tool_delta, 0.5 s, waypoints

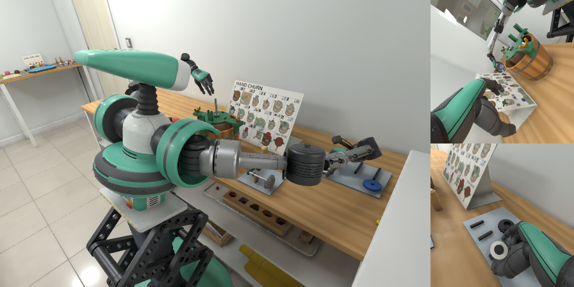R 411 645 801, -41 91 10, 23 0 97, 37, tips 15 12 124, 15 83 126, 6 44 74, -10 40 66, -22 39 60. L -84 445 1299, 37 93 -3, -50 23 83, 76, tips 16 -1 124, 24 -93 126, 6 -92 125, -10 -40 66, -21 -39 60. Base. Camera 669, -5 52 86, 100 9 0

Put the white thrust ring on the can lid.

R500500500500499500491t500506500i500493500m500500500r500500500l501500499 L500500500500500500499t500500500m500500500r500500500l500500500 B500500500
